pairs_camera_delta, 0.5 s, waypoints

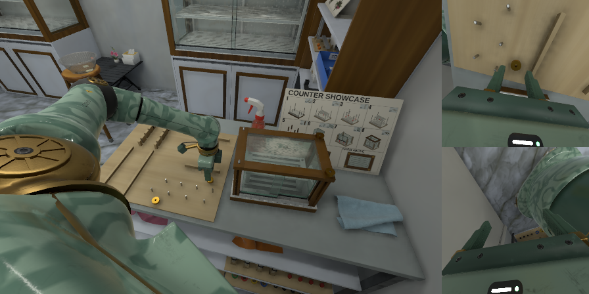R 158 821 417, 1 70 71, -91 -29 30, 110. L -43 95 742, -1 71 70, 16 -69 70, 42. Base. Camera 1517, 0 -71 -71

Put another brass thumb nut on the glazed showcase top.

R: position x=+0 y=+0 z=+0 | L: position x=+1 y=+17 z=+20 rotation rx=+0.0 ry=+9.0 rz=+9.0 | base forward=+0 left=+0 turn_left=+0.0
